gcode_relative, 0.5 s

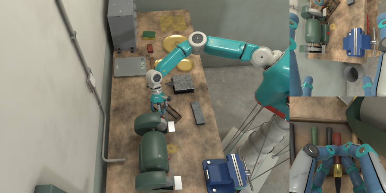R 490 -530 89, 30 49 -82, 70 -70 -15, 9, tips 0 -7 121, 7 0 120, 0 15 122, -16 0 122. L 458 62 437, -4 -76 -65, -99 14 -10, 126, tips 0 73 123, 73 0 123, 0 -73 123, -73 0 123. Camera 949 -161 1143, -38 -40 -83, -68 73 -4

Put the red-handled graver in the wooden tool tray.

T1 G91 G1 X14.4 Y-5.0 Z-10.6 A0.7 B-3.1 C1.4 S0.3
T1 M100 (thumb) 0.0 -0.5 -0.2
T1 M100 (index) 0.3 0.0 1.2
T1 M100 (middle) 0.0 0.1 0.1
T1 M100 (ring) -1.0 0.0 0.8
